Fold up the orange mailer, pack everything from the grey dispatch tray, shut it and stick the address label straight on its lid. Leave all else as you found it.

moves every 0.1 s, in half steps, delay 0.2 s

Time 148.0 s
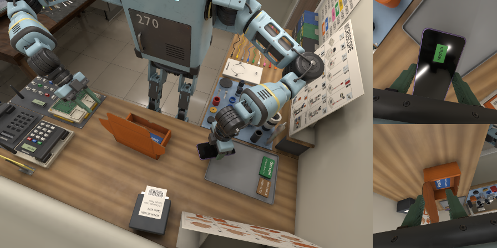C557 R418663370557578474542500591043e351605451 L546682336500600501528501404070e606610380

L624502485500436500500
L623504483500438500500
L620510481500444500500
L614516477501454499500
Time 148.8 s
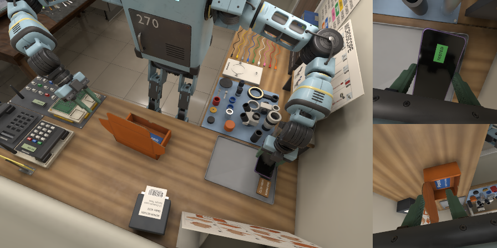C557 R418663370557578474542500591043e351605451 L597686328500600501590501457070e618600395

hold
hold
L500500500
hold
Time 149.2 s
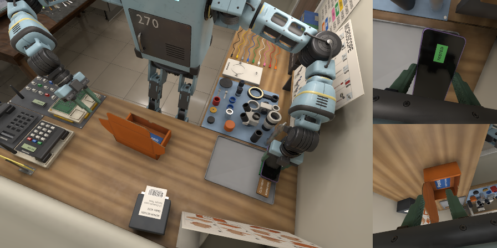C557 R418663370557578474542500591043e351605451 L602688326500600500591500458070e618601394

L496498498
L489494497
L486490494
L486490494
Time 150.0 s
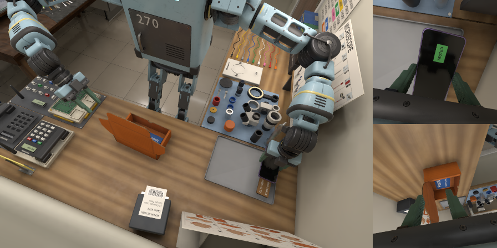C557 R418663370557578474542500591043e351605451 L598687325500600500590500457070e617602393

L400482494500566500500e479512471
L391484499500570500500e473514465
L385486504501570501500e471518465
L383492514501568501500
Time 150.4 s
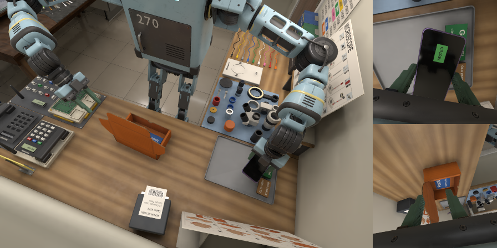C557 R418663370557578474542500591043e351605451 L582683323500600500570500428070e614604388

L384496518499566501500
L383496520499566501500
L381496521500566500500
L381496521500566500500
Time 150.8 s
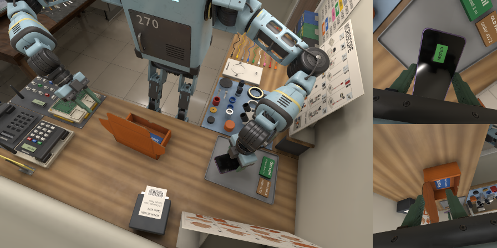C557 R418663370557578474542500591043e351605451 L557682325500600500524500403070e607609380

L383498522500560500500
L384496527500554500500e431518457
L387496533499538501500e430516461
L387498543500520503500e427520467
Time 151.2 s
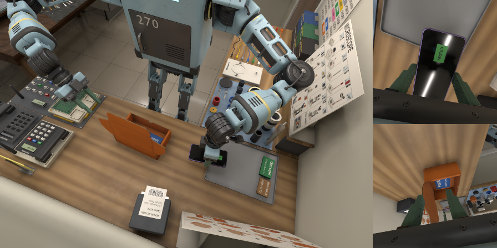C557 R418663370557578474542500591043e351605451 L531681330500600500475500403070e594615371

L391502550
L391498550
L391498550500500500500
L390498551
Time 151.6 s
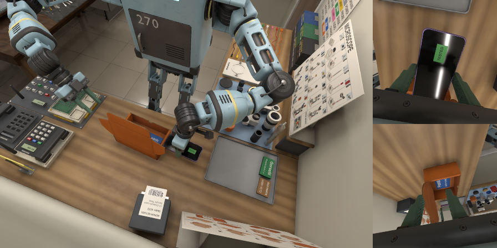C557 R418663370557578474542500591043e351605451 L506681339500600500457500410070e578620364

L393500551
L394504550
L410524544e414518500
L433554531
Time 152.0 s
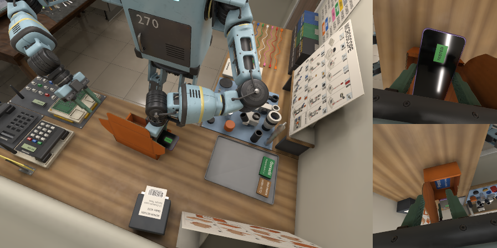C557 R418663370557578474542500591043e351605451 L482681349500600500457500410070e558625360

L459574518
L481576509
L496560501
L501536499
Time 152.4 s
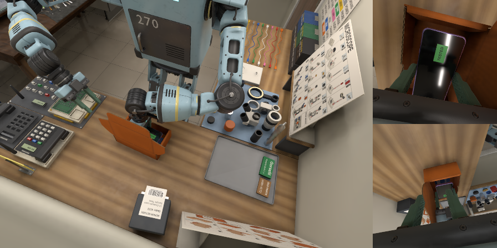C557 R418663370557578474542500591043e351605451 L466692356500600500457500410070e542631361

L501520499
L501514501
L501508501
L500502500
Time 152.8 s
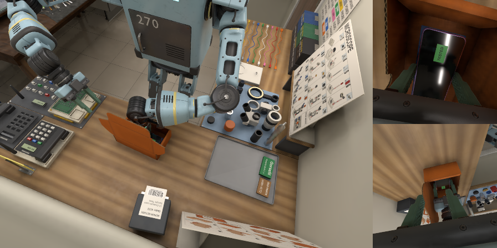C557 R418663370557578474542500591043e351605451 L466701356500600500457500410070e541635364

hold
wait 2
L500500500500500500510
hold
hold
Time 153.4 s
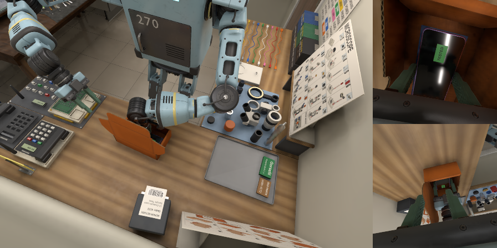C557 R418663370557578474542500591043e351605451 L466702357500600500457500410070e541635364

hold
L501492499
L504448499
L510406496
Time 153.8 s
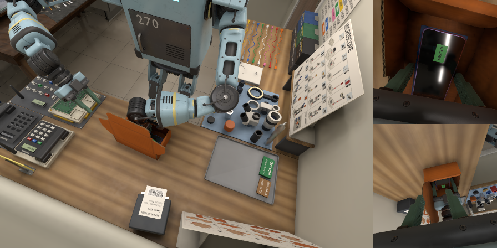C557 R418663370557578474542500591043e351605451 L466702357500600500457500410080e541635364

L536404486
L566428478
L592460465e588466490
L608484456
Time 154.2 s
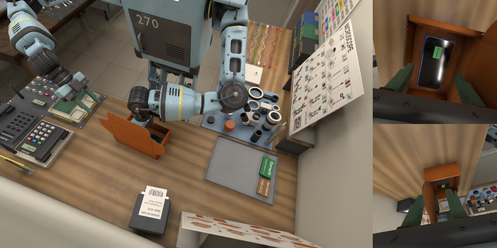C557 R418663370557578474542500591043e351605451 L471685355500600499457499410080e546629361

L614496453
L614502453501498499497
L615502458501484499500
L618502463500468500500
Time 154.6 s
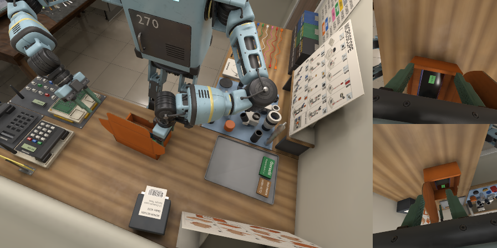C557 R418663370557578474542500591043e351605451 L495681346500600500457500410080e567623361

L620502469500452500500
L620502475500440500495e586470544
L622504476501436499500e580466546
L622504476501436499496e573468548
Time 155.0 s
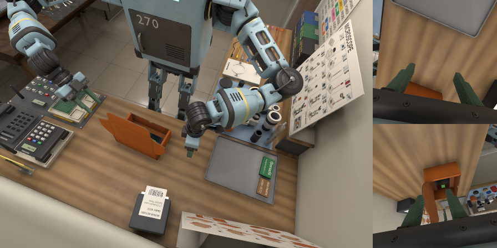C557 R418663370557578474542500591043e351605451 L521681338500600500485500401072e588618368

L622506476500436500500e566470549
L620502475499434499497e557468548
L622502476500434500500e549466545
L622504476500436500497
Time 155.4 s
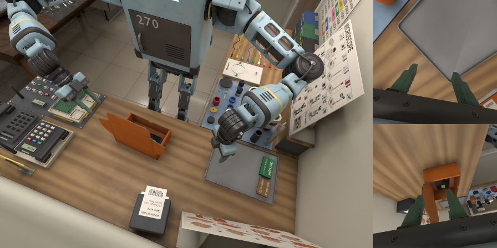C557 R418663370557578474542500591043e351605451 L548682333500600500534500406065e604611379

L622506476501436499500
L620502475500436500500
L617510475500444500500
L612518472500454500500
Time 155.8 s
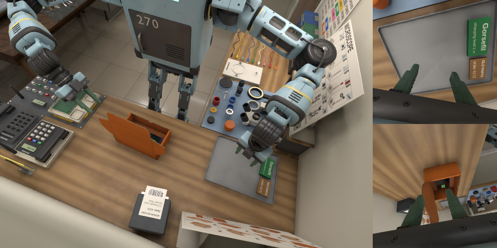C557 R418663370557578474542500591043e351605451 L574683328500600500575500433062e614605388

L591526472500472500500
L565528474500488500497
L533518483
hold
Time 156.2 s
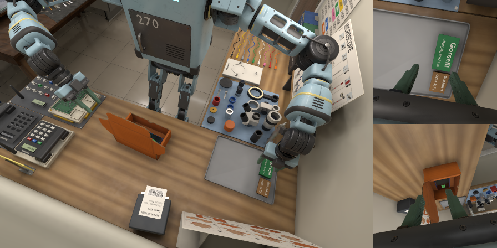C557 R418663370557578474542500591043e351605451 L597687322499600500591501458061e616603391

L500500500
hold
hold
hold
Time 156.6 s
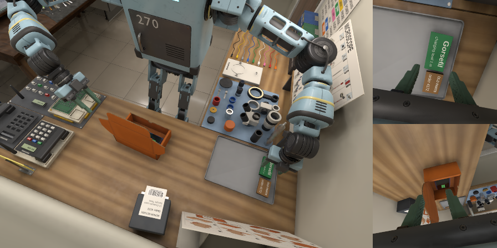C557 R418663370557578474542500591043e351605451 L599688321499600500591501458059e615605390

L499524501
L500548503
L500550503
L500538500
L499528501
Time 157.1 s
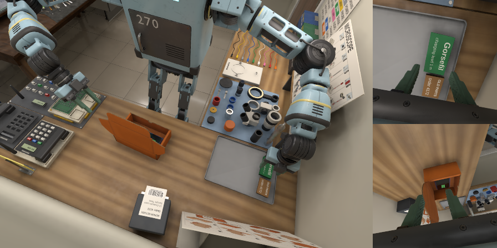C557 R418663370557578474542500591043e351605451 L599694321499600500591501458059e614607389

L500520503
L500516500
L500516500
L500514500
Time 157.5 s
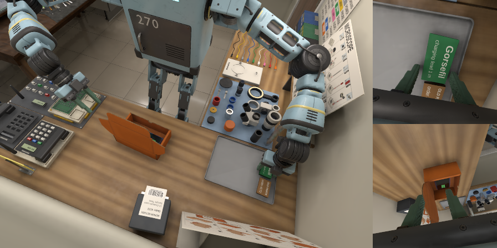C557 R418663370557578474542500591043e351605451 L599700321500600500591500458059e612610388

L500510500
L500508500
hold
hold
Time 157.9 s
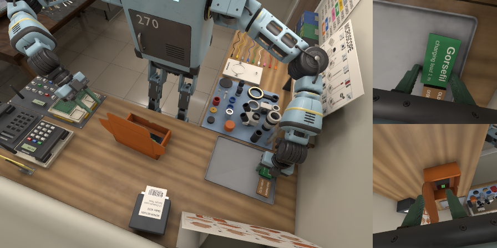C557 R418663370557578474542500591043e351605451 L599703321500600500591500458059e612611387

L500506500500500500494
hold
L499506501501500501494
hold
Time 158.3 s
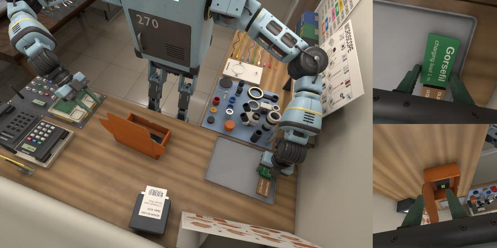C557 R418663370557578474542500591043e351605451 L599703321501600500591499458053e612611387

L499506501501500501494
hold
L497506503501500501494
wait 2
L497492503
L496476501501502501500
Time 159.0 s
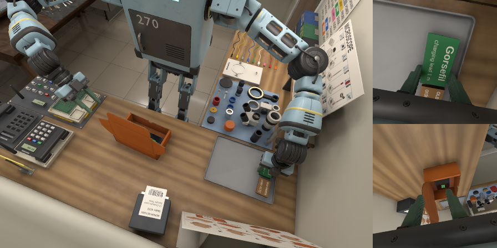C557 R418663370557578474542500591043e351605451 L600703321501600500591499458049e612611387

L486444496500510500500
L468422497500524500500
L438430497500544500500
L414452494500560500500e491490484
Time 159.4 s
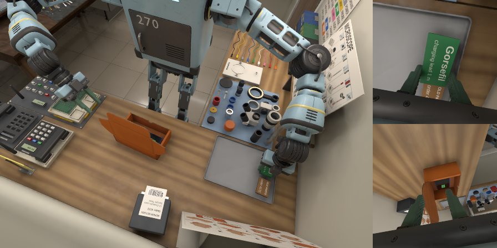C557 R418663370557578474542500591043e351605451 L598697321500600500589500455049e613609388

L398464495500570500500
L395468498500570500500
L393478507500566500500
L390490519501562501500
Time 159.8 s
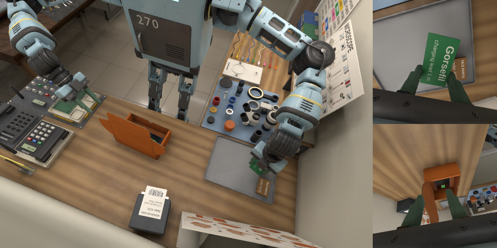C557 R418663370557578474542500591043e351605451 L581685320500600500563500423049e612606386

L387496524501560501500
L385498525500560500500
L385498528500560500500
L387498527499558501500e450518462
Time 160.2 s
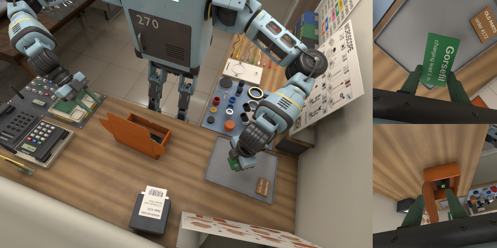C557 R418663370557578474542500591043e351605451 L557682323500600500520500402049e606610380

L387498527499556501500e443516460
L387498530501552501500
L391500537500536500500
L392498541500520500500
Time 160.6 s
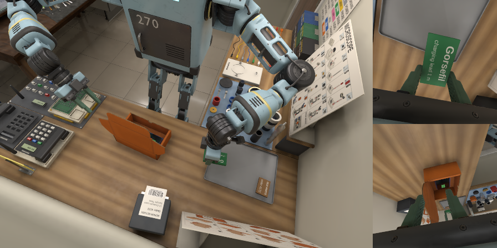C557 R418663370557578473542500591043e351605451 L532681329500600500475500403049e594614371

L393498546
L396500549
L396500549500500500500
L394500550e412516480
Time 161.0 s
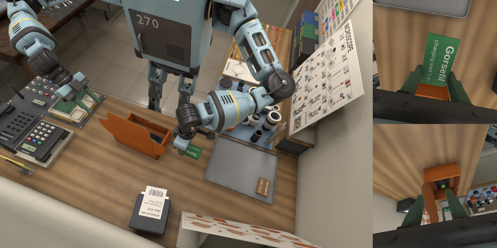C557 R418663370557578474542500591043e351605451 L507681338500600500457500410049e579620364

L396502549
L400506545
L417534540
L439558528
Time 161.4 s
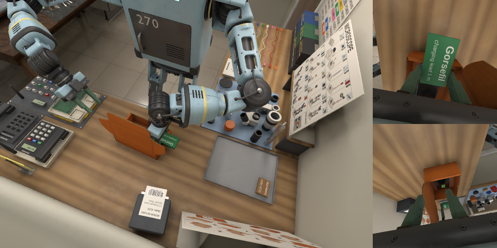C557 R418663370557578474542500591043e351605451 L484681348500600500457500410049e560624360

L465570515
L487566506
L499548501
L500528500
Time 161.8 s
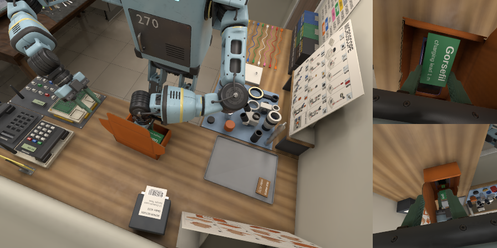C557 R418663370557578474542500591043e351605451 L470692354501600500457500410049e546631362

L500514500
L500512500
hold
hold
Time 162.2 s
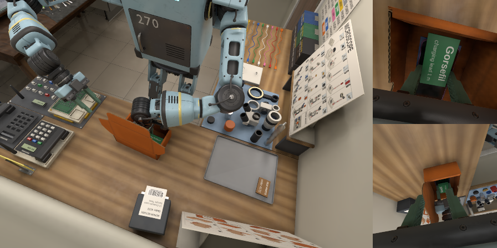C557 R418663370557578474542500591043e351605451 L470699355500600500457500410049e545634364

L500500500
hold
L500500500500500500490
L499500501
L496500501500500500510
hold
L499500501
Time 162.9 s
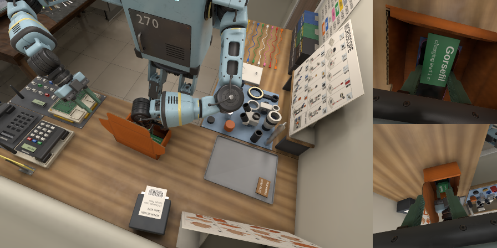C557 R418663370557578474542500591043e351605451 L470700355500600500457500410048e545635364

hold
L500492500
L504452499
L514412495
L540412485e544456477
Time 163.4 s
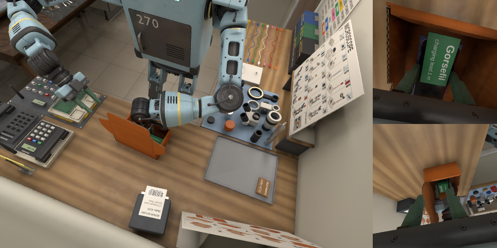C557 R418663370557578474542500591043e351605451 L469700355500600500457500410058e545634364

L568436476e566460483
L591466466
L604486457
L610500455501498499500
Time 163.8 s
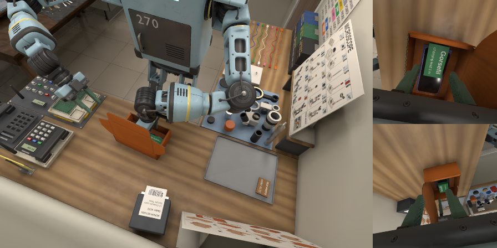C557 R418663370557578474542500591043e351605451 L478683352500600499457500410058e554626360

L610502455500494500500
L608502456500478500500
L611502456501460499500
L611502456500448500500
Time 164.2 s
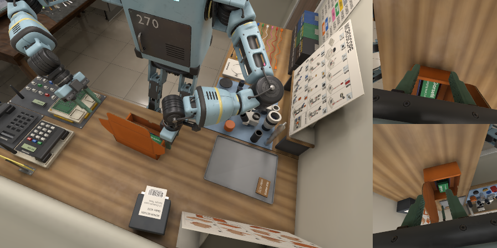C557 R418663370557578474542500591043e351605451 L501681343500600500459500409058e575622363

L610504455500440500500e568474533
L608504456500436500500e561472531
L608504456501436499500
L608504456501438499500
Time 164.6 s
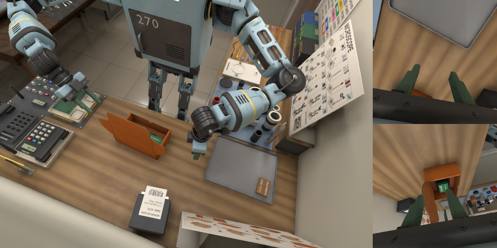C557 R418663370557578474542500591043e351605451 L525681333500600500495500400058e592617370

L610502455500438500500
L610504457500436500500
L608504456500436500500
L607502454499438499500
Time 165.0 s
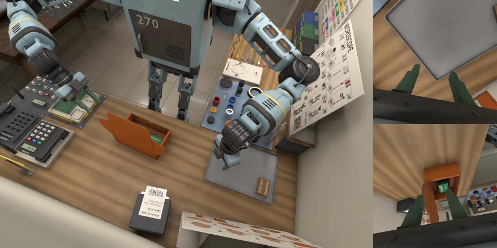C557 R418663370557578474542500591043e351605451 L550682324500600500542500409058e602613377

L608504456500440497500
L608512456500446500500
L601520457500456500500e495500494
L584526465500474500500
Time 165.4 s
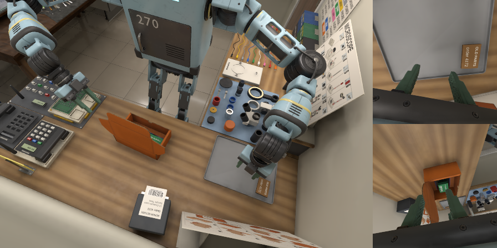C557 R418663370557578474542500591043e351605451 L574683314500600500580500439058e606610381

L561526472499490499500
L532520485
hold
hold
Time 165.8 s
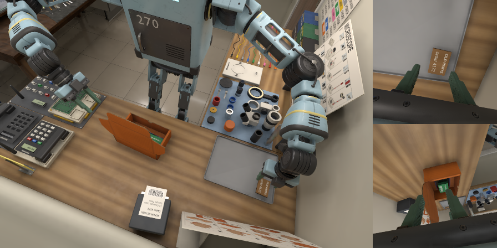C557 R418663370557578474542500591043e351605451 L593688306500600500591501459058e604612379

hold
L500524500
L497546500
L496550501
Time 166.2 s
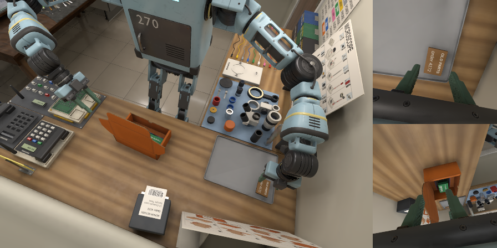C557 R418663370557578474542500591043e351605451 L594689306500600500591500459058e604612379

L499538501
L500526500
L500520500
L500518500
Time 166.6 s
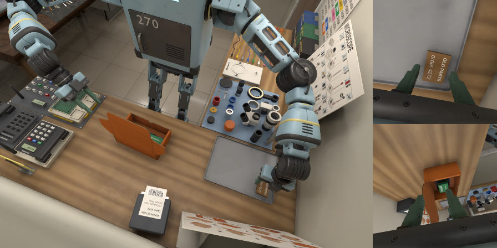C557 R418663370557578474542500591043e351605451 L593698306500600500591500458058e601617377

L500516500
L500512500
L500510500
L500506500
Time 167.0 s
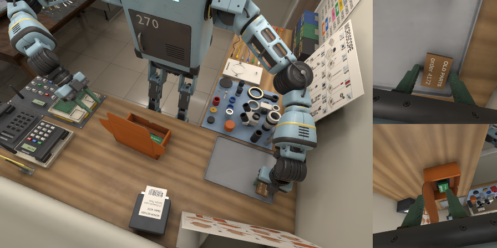C557 R418663370557578474542500591043e351605451 L593702306500600500591500458058e599619377

hold
hold
L500506500501500501494
hold
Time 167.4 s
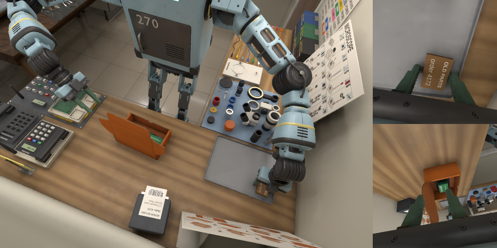C557 R418663370557578474542500591043e351605451 L593703306501600500591499458058e599619377

L497506500501500501494
hold
L499506501501500501494
hold
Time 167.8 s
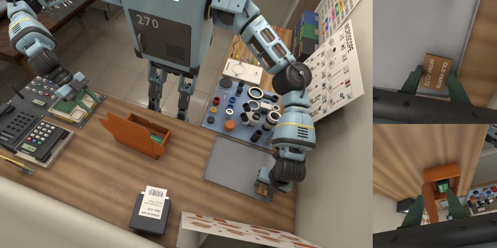C557 R418663370557578474542500591043e351605451 L594703305501600500591499459048e598619376

L499506501501500501494
hold
hold
L496506501
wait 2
L496492501
L494474503
L484440503
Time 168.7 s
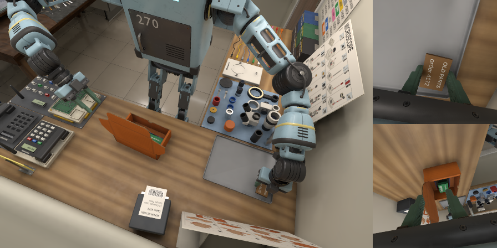C557 R418663370557578474542500591043e351605451 L594703305501600500591499459046e598619376

L463418509
L431424519500502500500
L402446529e511476503
L388464534e499486496
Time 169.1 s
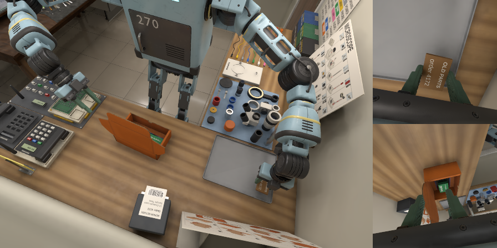C557 R418663370557578474542500591043e351605451 L589691306500600500591500459046e603614379

L386474538
L383488544
L384494545
L383498547
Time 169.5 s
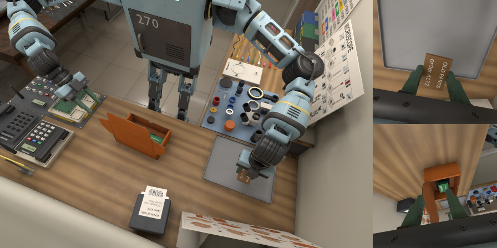C557 R418663370557578474542500591043e351605451 L566682314500600500591500458046e604611378

L384498548500502500500
L384498548e455520471
L386498547e446520468
L386498550e439526469
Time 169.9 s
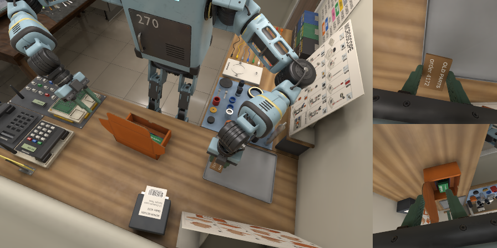C557 R418663370557578474542500591043e351605451 L540681324500600500591500458046e597616374

L384500551501500501500e432528470
L386500552
L387500554
L387500554
